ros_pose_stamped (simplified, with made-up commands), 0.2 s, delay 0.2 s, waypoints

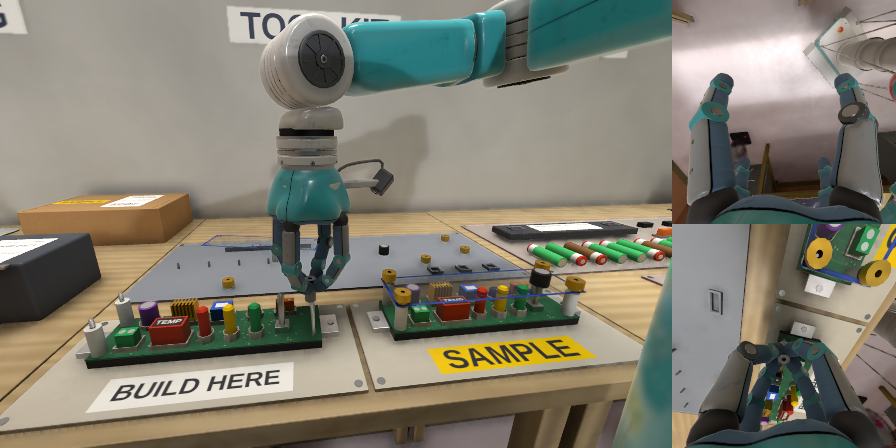R 361 -251 903, 0 0 -100, -36 93 0, 6, tips 0 -9 122, 9 0 122, 0 10 122, -11 0 121. L 311 398 1148, 0 0 -100, 0 -100 0, 126, tips 0 73 123, 73 0 123, 0 -73 123, -73 0 123. Base. Head -46 17. Camera 142 -67 1057, 67 -69 -29, -72 -70 0
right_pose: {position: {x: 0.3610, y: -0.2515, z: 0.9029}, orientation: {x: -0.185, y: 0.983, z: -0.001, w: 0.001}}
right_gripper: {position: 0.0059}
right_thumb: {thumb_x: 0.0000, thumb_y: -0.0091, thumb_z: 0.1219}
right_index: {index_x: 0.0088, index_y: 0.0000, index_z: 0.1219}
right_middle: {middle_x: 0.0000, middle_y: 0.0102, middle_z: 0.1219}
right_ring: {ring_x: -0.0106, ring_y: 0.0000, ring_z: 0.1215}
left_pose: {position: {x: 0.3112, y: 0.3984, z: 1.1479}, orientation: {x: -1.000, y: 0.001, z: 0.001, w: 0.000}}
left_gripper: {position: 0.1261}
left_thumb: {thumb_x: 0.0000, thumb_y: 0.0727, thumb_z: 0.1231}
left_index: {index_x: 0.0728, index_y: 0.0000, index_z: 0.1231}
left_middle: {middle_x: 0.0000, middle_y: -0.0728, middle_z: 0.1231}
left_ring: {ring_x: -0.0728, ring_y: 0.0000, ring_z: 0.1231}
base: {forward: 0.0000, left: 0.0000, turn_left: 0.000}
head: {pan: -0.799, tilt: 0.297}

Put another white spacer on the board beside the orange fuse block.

right_pose: {position: {x: 0.3610, y: -0.2515, z: 0.8929}, orientation: {x: -0.182, y: 0.983, z: -0.002, w: 0.002}}
right_gripper: {position: 0.0000}
right_thumb: {thumb_x: 0.0000, thumb_y: 0.0055, thumb_z: 0.1129}
right_index: {index_x: -0.0125, index_y: 0.0000, index_z: 0.1079}
right_middle: {middle_x: 0.0000, middle_y: -0.0115, middle_z: 0.1078}
right_ring: {ring_x: 0.0074, ring_y: 0.0000, ring_z: 0.1104}
left_pose: {position: {x: 0.3116, y: 0.3985, z: 1.1485}, orientation: {x: -1.000, y: 0.001, z: 0.001, w: 0.000}}
head: {pan: -0.792, tilt: 0.296}
